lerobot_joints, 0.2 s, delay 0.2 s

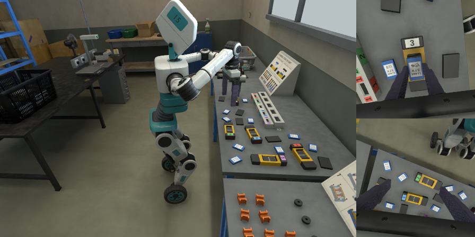R joints -3 107 36 111 -61 113 -147, 309 -403 1118, 0 0 -100, 0 100 0, 128. L joints 95 16 -102 67 -81 82 -60, 561 93 880, 0 0 -100, -94 34 0, 37. Torso joints 328. Base. Camera -48 -1309 1595, 7 85 -53, 99 -12 -6
{"right_j1.pos": -2.7, "right_j2.pos": 106.5, "right_j3.pos": 36.1, "right_j4.pos": 110.8, "right_j5.pos": -60.7, "right_j6.pos": 113.1, "right_j7.pos": -147.3, "right_grip.pos": 100, "left_j1.pos": 95.0, "left_j2.pos": 16.0, "left_j3.pos": -101.8, "left_j4.pos": 66.5, "left_j5.pos": -81.3, "left_j6.pos": 82.3, "left_j7.pos": -60.4, "left_grip.pos": 29, "t1.pos": 327.9, "forward.pos": 0.0, "left.pos": 0.0, "turn_left.pos": 0.0}

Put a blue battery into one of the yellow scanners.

{"right_j1.pos": -2.7, "right_j2.pos": 106.5, "right_j3.pos": 36.1, "right_j4.pos": 110.8, "right_j5.pos": -60.7, "right_j6.pos": 113.1, "right_j7.pos": -147.3, "right_grip.pos": 100, "left_j1.pos": 92.7, "left_j2.pos": 15.6, "left_j3.pos": -102.6, "left_j4.pos": 66.0, "left_j5.pos": -82.5, "left_j6.pos": 80.3, "left_j7.pos": -60.9, "left_grip.pos": 0, "t1.pos": 328.0, "forward.pos": 0.0, "left.pos": 0.0, "turn_left.pos": 0.0}
